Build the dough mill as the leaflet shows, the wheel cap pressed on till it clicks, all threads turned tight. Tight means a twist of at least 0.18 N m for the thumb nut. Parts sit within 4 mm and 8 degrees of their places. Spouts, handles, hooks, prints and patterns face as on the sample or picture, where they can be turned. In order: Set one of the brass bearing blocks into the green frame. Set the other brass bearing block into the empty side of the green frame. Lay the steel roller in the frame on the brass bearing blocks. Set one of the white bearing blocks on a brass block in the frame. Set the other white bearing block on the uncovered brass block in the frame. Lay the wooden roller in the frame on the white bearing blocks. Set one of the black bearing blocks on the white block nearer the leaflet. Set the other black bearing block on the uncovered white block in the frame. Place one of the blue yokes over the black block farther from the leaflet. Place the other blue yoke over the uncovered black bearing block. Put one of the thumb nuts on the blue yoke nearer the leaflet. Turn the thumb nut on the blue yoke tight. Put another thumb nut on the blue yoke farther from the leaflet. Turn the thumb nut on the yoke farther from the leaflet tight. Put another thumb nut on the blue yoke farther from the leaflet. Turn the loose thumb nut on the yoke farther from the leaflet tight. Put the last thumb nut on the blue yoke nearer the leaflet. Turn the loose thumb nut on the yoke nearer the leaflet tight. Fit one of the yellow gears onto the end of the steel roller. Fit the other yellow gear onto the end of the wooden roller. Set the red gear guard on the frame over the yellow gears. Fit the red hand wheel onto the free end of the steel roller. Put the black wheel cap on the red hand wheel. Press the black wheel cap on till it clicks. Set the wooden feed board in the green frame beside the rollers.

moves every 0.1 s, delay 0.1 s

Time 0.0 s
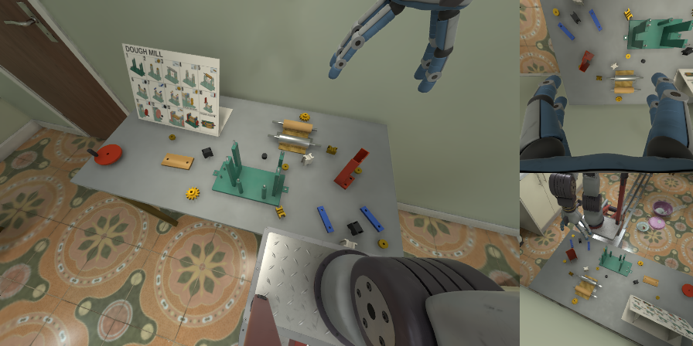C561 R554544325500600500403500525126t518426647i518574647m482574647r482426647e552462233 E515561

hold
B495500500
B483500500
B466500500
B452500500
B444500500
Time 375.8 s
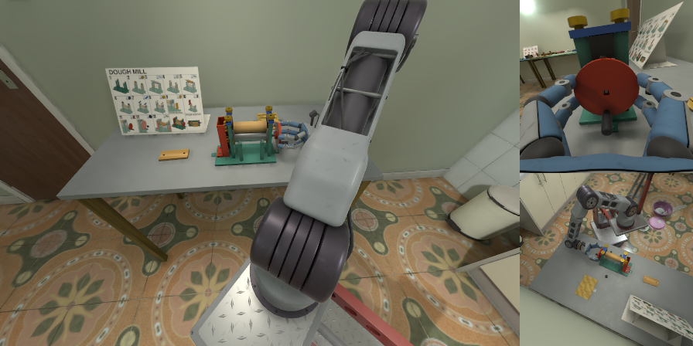C547 R520597393400500492492509599082t519451647i518549646m482549647r482451646e561516357 E449547

R494500500i502446484m502447485r502554484
Ri502446484m502447485r502554484
Ri502446484m502447485r502554484
Ri502446484m502447485r502554484
Ri502446484m502447485r502554484
Rt499511500i502471497m502473498r502528497
Rt500484498i500513499m500513499r500487499
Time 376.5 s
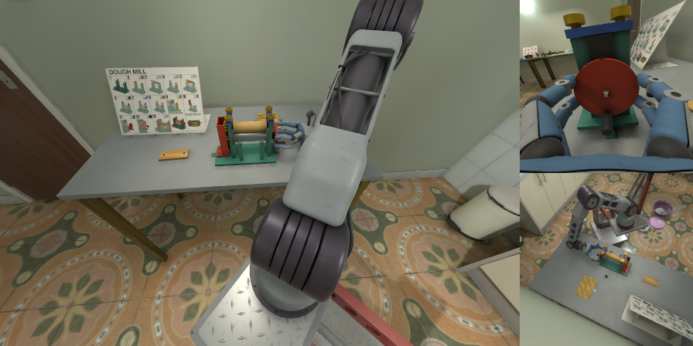C547 R518597393400500492492509599082t519451647i518549646m482549647r482451646e559515357 E449547

Rt500480497i500516498m500516498r500484498
Rt501479496i500520497m500520497r500483497
Rt500494500i500510499m500509499r500491499
Rt500507502i500499501m500498501r500502501
Rt500510503i500493502m500493502r500506502
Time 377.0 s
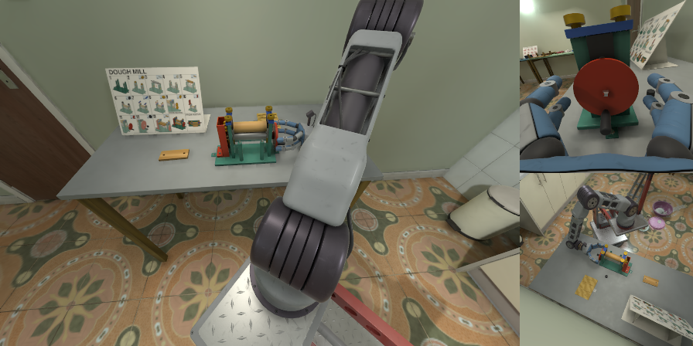C547 R518597393400500492492509599120t519431644i518567645m482567645r482433645e559515357 E449547

Rt500507501r500506501
Rt500503501i500496501r500504501
Rt500502500m500498500
hold
Ri500499500
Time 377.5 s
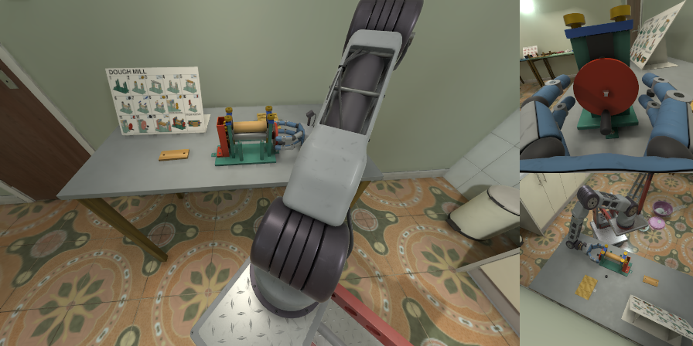C547 R518597393400500492492509599103t519441646i518560647m482559647r482441647e559515357 E449547

hold
R502500500m500498500r500502500
R511500501t500504500i500496500m500495500r500505500
R524500502t500507500i500493500m500492500r500508500
R536500503500500499500t500510500i500490500m500490500r500510500
R541498506501500498500t500509500i500489500m500489500r500511500
R527491521501500496500t500507500i500489500m500489500r500511500
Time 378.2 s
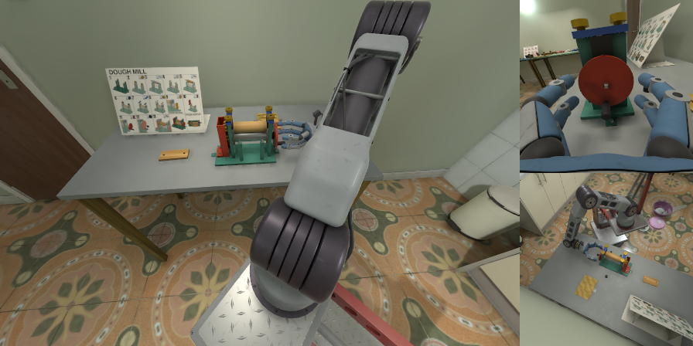C547 R526597393400501492492509599088t519448646i518553647m482551647r482449647e564517356 E449547

R506484537502500493500t500505500i500489500m500489500r500511500
R487479547503500491500t500505500i500489500m500489500r500511500
R479478547503500490500t500507500i500488500m500488500r500512500
R473480546503500490500t500508500i500488500m500490500r500511500
R469482544503500489500t500509500i500495500m500495500r500505500
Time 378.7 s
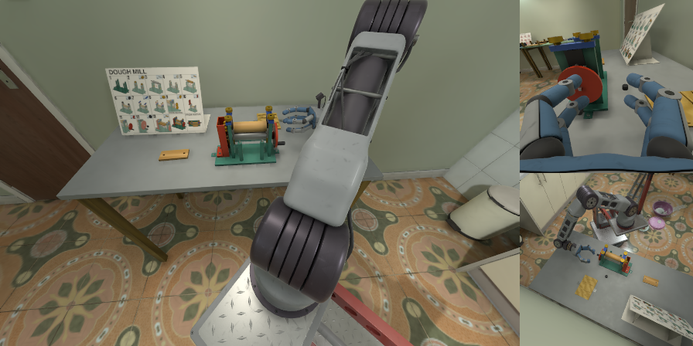C547 R529590411401513491492507599061t519459646i518536647m482534647r482466647e560516357 E449547

R463486541503501489500t500510500i500496500m500496500r500504500
R458490535503501489500t500503500i500494499m500494499r500506499
R453499525503500489500t500513497i500477493m500478493r500522493
R450507512503500489500t500502500i500499500m500501500r500499500
R454518495503500489500t500503500i500499500m500500501r500500501
